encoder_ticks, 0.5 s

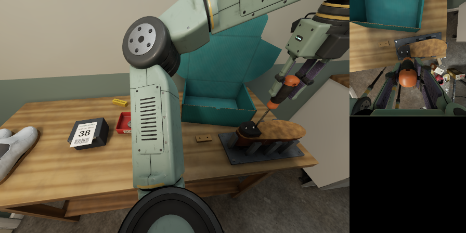R joints -10 124 62 92 54 110 -92, 501 -314 307, 3 -2 -100, -11 -99 2, 31. Torso joints 618. Base. Head -4 46. Camera 236 -5 499, 69 -5 -72, -7 -100 0
1935,3457,2753,3100,2660,3303,1003,31,618,0,0,2048,2004,2572

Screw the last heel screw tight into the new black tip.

1931,3464,2758,3101,2656,3297,746,22,618,0,0,2048,2002,2571
